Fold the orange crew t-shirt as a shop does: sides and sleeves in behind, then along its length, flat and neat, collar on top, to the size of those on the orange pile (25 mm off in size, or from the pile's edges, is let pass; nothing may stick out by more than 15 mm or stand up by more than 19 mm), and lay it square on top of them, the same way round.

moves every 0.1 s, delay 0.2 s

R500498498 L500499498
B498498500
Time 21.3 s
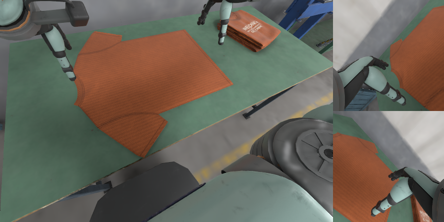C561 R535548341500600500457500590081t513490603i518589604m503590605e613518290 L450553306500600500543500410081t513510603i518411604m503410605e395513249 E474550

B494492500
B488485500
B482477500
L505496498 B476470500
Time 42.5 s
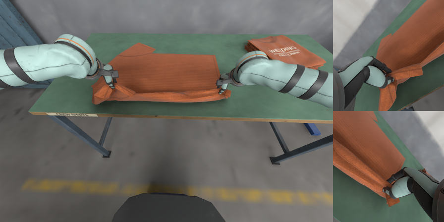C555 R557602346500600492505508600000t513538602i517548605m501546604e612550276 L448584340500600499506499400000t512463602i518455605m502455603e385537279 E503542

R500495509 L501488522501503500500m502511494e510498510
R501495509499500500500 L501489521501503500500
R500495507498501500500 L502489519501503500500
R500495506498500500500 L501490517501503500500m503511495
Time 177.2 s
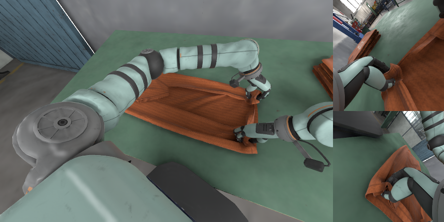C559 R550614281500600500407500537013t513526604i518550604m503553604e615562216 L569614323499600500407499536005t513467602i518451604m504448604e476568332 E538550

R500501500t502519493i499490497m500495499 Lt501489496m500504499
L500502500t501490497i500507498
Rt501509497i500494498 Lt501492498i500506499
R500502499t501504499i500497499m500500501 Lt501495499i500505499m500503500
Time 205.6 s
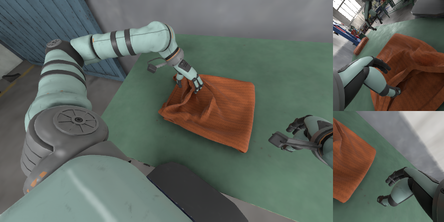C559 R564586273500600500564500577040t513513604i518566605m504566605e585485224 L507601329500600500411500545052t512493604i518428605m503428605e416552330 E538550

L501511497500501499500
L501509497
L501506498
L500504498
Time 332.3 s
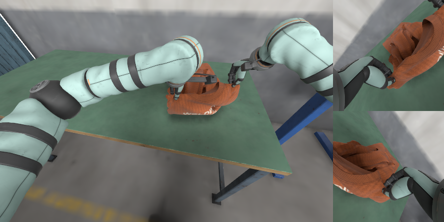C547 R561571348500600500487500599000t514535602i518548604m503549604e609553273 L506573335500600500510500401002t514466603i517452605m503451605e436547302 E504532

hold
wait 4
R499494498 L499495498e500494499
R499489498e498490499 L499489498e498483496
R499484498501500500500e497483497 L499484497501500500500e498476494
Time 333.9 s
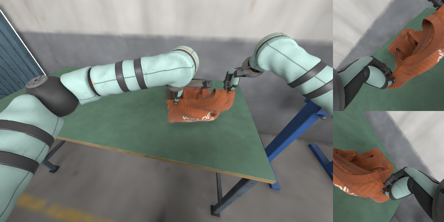C542 R562572359500600500487500599000t514535602i518548604m503549604e607553280 L507575346499600501510501401002t514466603i517452605m503451605e437541306 E504532

R499478499e494478497 L498478499e502478492
R499477499e493479498 L499477499e502478493
R499479499e494480498 L499479499e502480494
R499480499e494481498 L499480499e502482494
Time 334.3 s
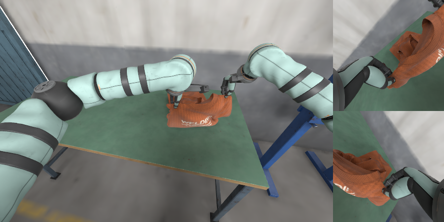C539 R562574365500600500487500599000t514535602i518548604m503549604e605554284 L508577352499600501510501401002t514466603i517452605m503451605e438541308 E504532

R499480499e494481498 L499481499e502482494
R499478499e494480498 L499479499e502480494
R499479498e494481499 L498479498e502481495
R499482498e494482499 L498481498e502483495
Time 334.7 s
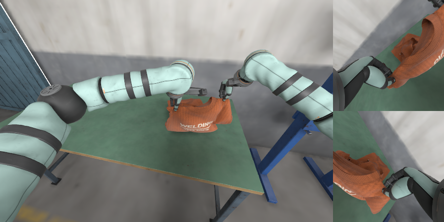C537 R563576370500600500487500599000t514535602i518548604m503549604e603555287 L508578356499600501510501401002t514466603i517452605m503451605e439542310 E504532

R499481499e494481499 L499481499e502482495
R499478499e494479499 L499479499e503480495
R499478499e494479499 L499478499e503480495
R499477499e494478499 L499476499e503479496
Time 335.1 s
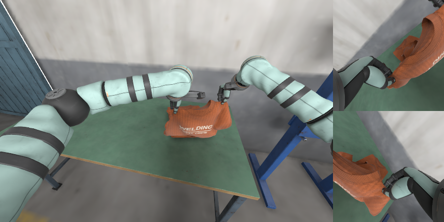C535 R563578374500600500487500599000t514535602i518548604m503549604e602557290 L508580361499600501510501401002t514466603i517452605m503451605e440544312 E504532

R499478499e494479500 L499478499e503480496
R498479499e494480500 L499479499e502481497
R498479499e494480500 L499479499e502481497
R499479499e495479500 L499479499e502480497
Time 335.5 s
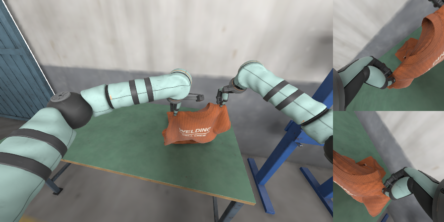C534 R563579377500600500487500599000t514535602i518548604m503549604e600557292 L509581364499600501510501401002t514466603i517452605m503451605e441544313 E504532

R499478499e495479500 L499478499e502479497
R499479498e495480500 L499478498e502480498
R499481498e495481500 L498481498e502482498
R499485499e496484501 L498486499e501485499
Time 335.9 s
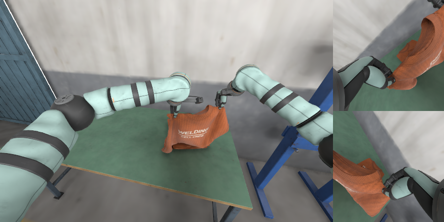C533 R563580379500600500487500599000t514535602i518548604m503549604e599558293 L509582366499600501510501400002t514466603i517452605m503451605e441545314 E504532

R499490499 L499491499499500500500e502490499
R499495499499500500500 L499495499
hold
hold
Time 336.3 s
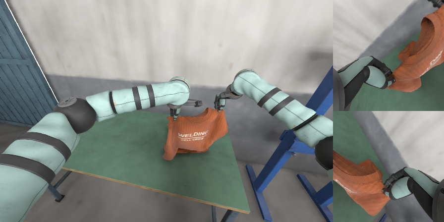C533 R563583381500600500487500599000t514535602i518548604m503549604e599559294 L509585367499600500510500400002t514466603i517452605m503451605e442546315 E504532

hold
hold
hold
hold
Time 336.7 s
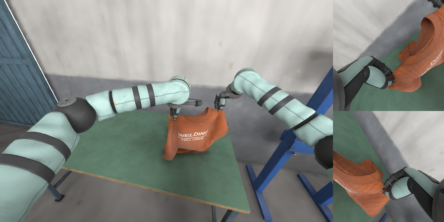C533 R563582380500600499487501599000t514535602i518548604m503549604e599559294 L509584367499600500510500400002t514466603i517452605m503451605e442545314 E504532

hold
hold
hold
hold
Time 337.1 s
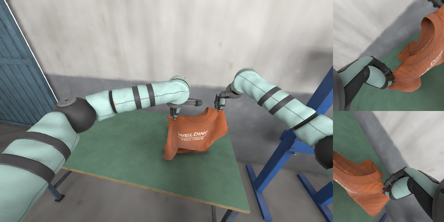C533 R563582380500600499487501599000t514535602i518548604m503549604e599559294 L509584367499600500510500400002t514466603i517452605m503451605e442545315 E504532

hold
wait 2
R499497499502499500500 L499497499502499500500
R500497499504498501500 L499497499504497500500
R500496500504497501500 L500496500504497501500
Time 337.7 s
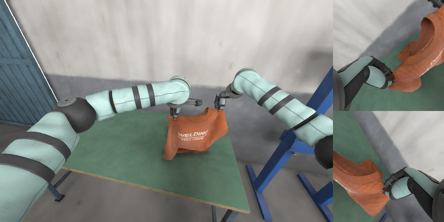C533 R563582381500600500486500599000t514535602i518548604m503549604e599559294 L509584367499600501510501401002t514466603i517452605m503451605e442545315 E504532

R500495502504497501500 L501496501504497501500
R500495504504498501500 L501496501504497501500
R500495505504498501500 L500495502504497501500
R500494506504497501500 L500494503504497501500
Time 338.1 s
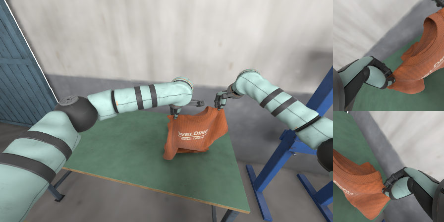C533 R564581382498600506483493598000t514535602i518548604m503549604e600560293 L509583368498600507515507401002t513466603i517452605m503451605e443544314 E504532

R500494507505497501500 L501494503504497501500
R500493507505497501500i499492497 L501494503505497501500
R501493507504497501500 L502493504505497501500
R501493508504498501500 L502493505504498501500
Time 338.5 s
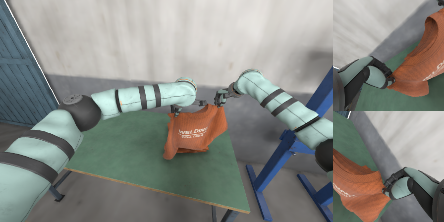C533 R564579386496599513479487597000t514535602i518548604m503549604e599561293 L510582370496599513520514403002t513466603i517452605m503451605e446543314 E504532

R500493509504498501500 L502493505504498501500
R500492510505497501500 L502493505504497501500
R500492510505497501500 L501493505504497501500
R500492510504498501500 L501493505504497501500
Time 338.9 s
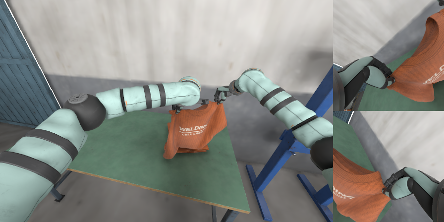C533 R565577392493598519474480594000t514535602i518548604m503549604e597561295 L512579374493598519524520405002t513466603i517452605m503451605e450543314 E504532

R500492510504498501500 L502493505505497501500
R500492509505497501500 L502493505505497501500
R500492508505497501500 L502493504504497500500
R501493508504498501500 L501493504504497500500
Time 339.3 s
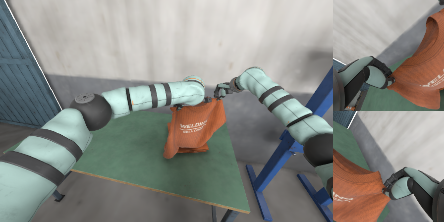C533 R566575396491597524472474592000t514535602i518548604m503549604e594560297 L513577377491597524527526407002t513466603i517452605m503451605e454542313 E504532

R500493508504498501500 L501493504504497501500
R499493508504497501500 L501494504504497501500
R500493507504497501500 L501494504505497501500
R500494506505498501500 L501495503505498501500
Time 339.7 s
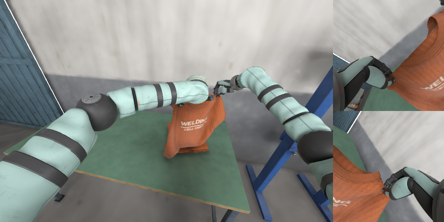C533 R566572402488595530468468589000t514535602i518548604m503549604e591559298 L514575380488595530532532411002t513466603i517452605m503451605e458542312 E504532

R500495504505498501500 L501495502504498501500
R500495503504497501500 L500495501504497501500
R500495502504497501500 L500496500504497501500
R499496501504498501500 L499497500504497501500
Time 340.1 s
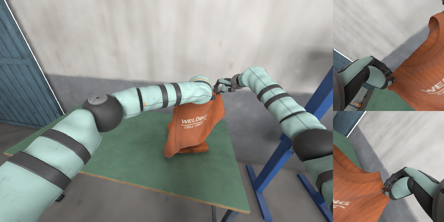C533 R567571404485593535466462586000t514535602i518548604m503549604e589559299 L515573382485593535534538414002t513466603i517452605m503451605e462542311 E504532

R498497499504498501500 L499498499504497501500
L499498498
R499498498
L498498498501500500500
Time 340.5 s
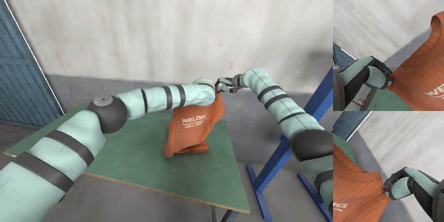C533 R567570405483591539464458583000t514535602i518548604m503549604e589560299 L515573382483591539537542417002t513466603i517452605m503451605e464542310 E504532

hold
hold
hold
hold
R498498497
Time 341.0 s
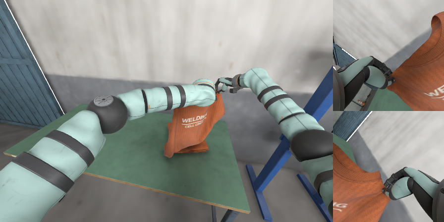C533 R567570405483591539464458583000t514535602i518548604m503549604e589560299 L515573382483590539536543417002t513466603i517452605m503451605e464542310 E504532

R498498496
hold
hold
hold
hold
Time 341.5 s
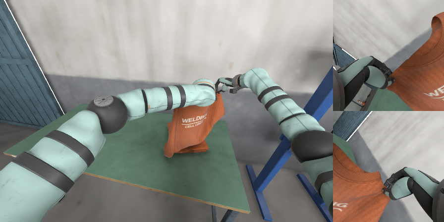C533 R567570405483591539464458583000t514535602i518548604m503549604e589560299 L515573382483590539536543417002t513466603i517452605m503451605e464542310 E504532

B506503506
B517508517
L496500502 B528514529
B537519539
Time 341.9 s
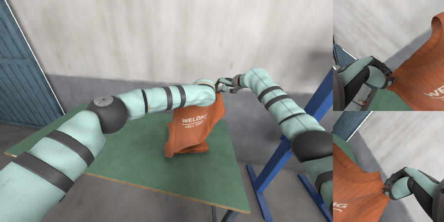C532 R567569405483590539464457583000t514535602i518548604m503549604e586560304 L515572383482590540536544418002t513466603i517452605m503451605e462542314 E504532

B545523547
R495501506 B550526552
B552527554
B550526553
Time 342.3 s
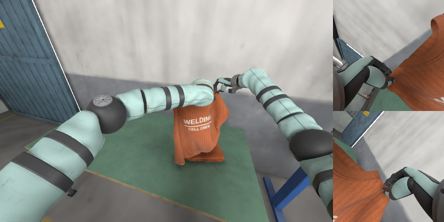C533 R566571406483591538464458583000t514535602i518548604m503549604e587560300 L514573383483590539537543417002t513466603i517452605m503451605e463543311 E504532

B546524549
R500495490501499500500 B540521542
R500495492 B532516533
B521511523
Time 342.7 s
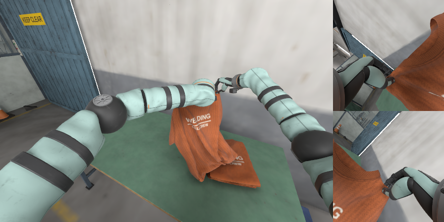C533 R567570404483591538463458583000t514535602i518548604m503549604e588560300 L515573381483590539537543417002t513466603i517452605m503451605e462542310 E504532

B510505511
hold
Li500509497 B500500500
B501500501
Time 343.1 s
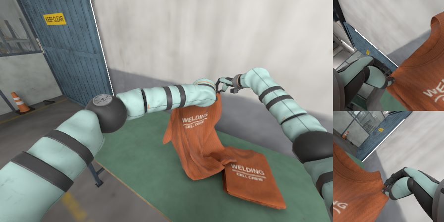C533 R567570404483591538463458583000t514535602i518548604m503548604e592560296 L516573381483591539537542417002t512466603i517452605m503451605e465542308 E504532

B503501502
B504502503
B504502505
B505502506
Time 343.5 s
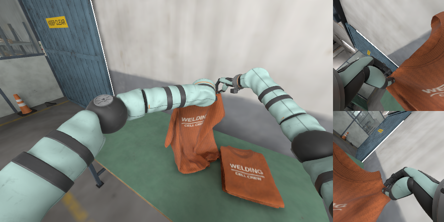C532 R567570406482590539463457582000t514535602i518548604m503548604e587560302 L515572383482590540536543418002t513466603i518452605m503451605e463543312 E504532

B506503506
B506503506
B507503507
B508504508
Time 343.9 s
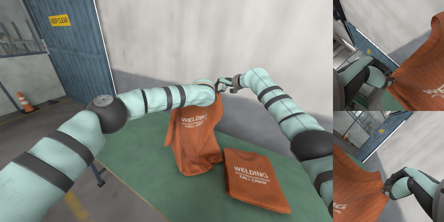C533 R567570405483591539463458583000t514535602i518548604m503548604e589560299 L515573382483590539537543417002t513466603i518452605m503451605e464542310 E504532

B508504508
B508504508
B509504509
B509504510
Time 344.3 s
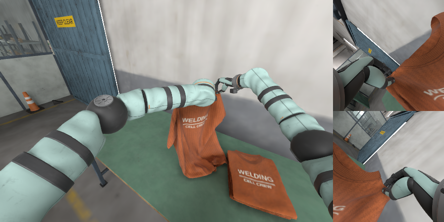C533 R567570405483591539463458583000t514535602i518548604m503548604e588560300 L515573382483590539536543417002t513466603i518452605m503451605e463542311 E504532

B509504510
B510505510
B510505510
B509505510
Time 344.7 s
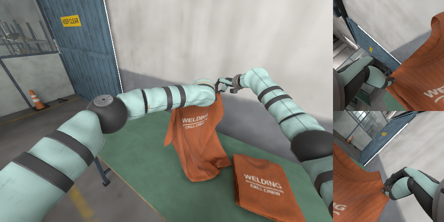C533 R567570405483591539463458583000t514535602i518548604m503548604e588560300 L515573382483590539536543417002t513466603i518452605m503451605e463542311 E504532

B509504510
B510504509
R499498497 B510504509
B509505509
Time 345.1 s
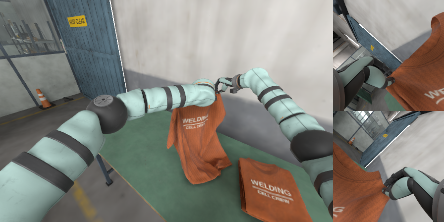C533 R567570405483591539463458583000t514535602i518548604m503548604e589560300 L515573382483590539537543417002t512466603i518452605m503451605e464542311 E504532

B508504509
B508504509
B508504508
B507503507
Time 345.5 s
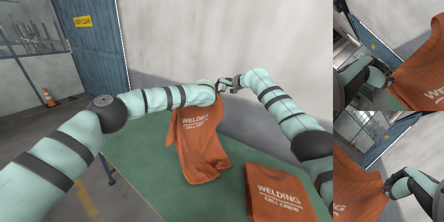C533 R567570405483591539463458583000t514535602i518548604m503548604e588560300 L515573382483590539536543417002t512466603i518452605m503451605e463542311 E504532

B506503507
B506503506
B505502505
B504502504
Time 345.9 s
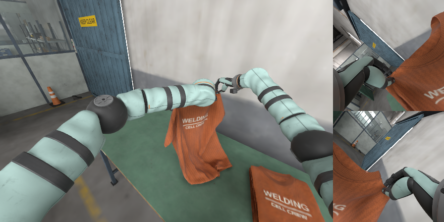C533 R567570405483591539463458583000t514535602i518548604m503548604e589560300 L515573382483590539536543417001t512466603i518452605m503451605e464542311 E504532

B504502504
B503501503
B502501502
hold
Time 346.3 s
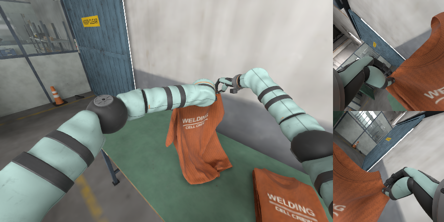C533 R567570405483591539463458583000t514535602i518548604m503548604e589560299 L515573382483590539536543417001t512466603i518452605m503451605e464542310 E504532

hold
hold
hold
hold
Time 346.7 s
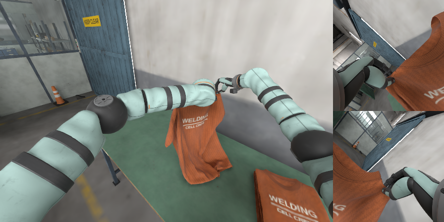C533 R567570405483591539463458583000t514535602i518548604m503548604e589560299 L515573382483590539536543417001t512466603i518452605m503451605e464542310 E504532

hold
hold
hold
hold
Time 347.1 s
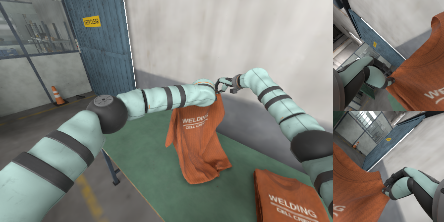C533 R567570405483591539463458583000t514535602i518548604m503548604e589560299 L515573382483590539536543417001t512466603i518452605m503451605e464542310 E504532

hold
hold
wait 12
R498497498502501500500 L498497498501500500500
R498495498503501501500 L498496498503500501500
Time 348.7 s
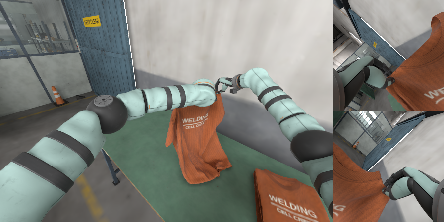C533 R567570405483591539463458583000t514535602i518548604m503548604e589560299 L515573382483590539536543417001t512466603i518452605m503451605e464542310 E504532

R498492498503501501500 L499493497504500502500
R497490498503502501500 L499490497504500502500
R497488498504502501500 L498488497503500501500
R497486499504502501500 L498487497503500501500
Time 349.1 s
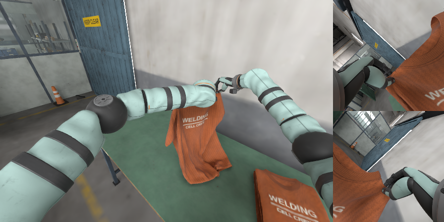C533 R567568405482589542465454582000t514535602i518548604m503548604e590561298 L515571382481588543535547419001t512466603i518452605m503451605e464542310 E504532

R496484500504501501500 L498484497503500501500
R496483501504501501500 L498482497503500501500
R496481501503502501500 L498481497503501501500
R496479500503502501500 L498480497504501502500
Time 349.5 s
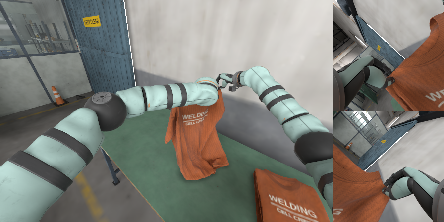C533 R566562406482586548468448579000t514535602i518548604m503548604e591560298 L515565382479586547534552422002t512466603i518452605m503451605e464539310 E504532

R495478500504502501500 L497478497504500502500
R495476501504502502500 L498477497503500501500
R495475501504501501500 L498476497503500501500
R495475501504501501500 L498476497504500501500
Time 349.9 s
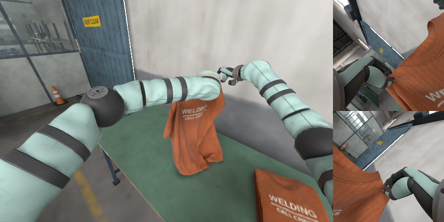C533 R565554408482583553471444578000t514535602i518548604m503548604e589556299 L515557382478583551533556424002t512466603i518452605m503451605e463535309 E504532

R495475502503502501500 L498476497504500501500
R495475502503502501500 L498475497503500502500e504487495
R495475501504502501500 L497474497503500502500
R495474501504502501500 L498474496504500501500
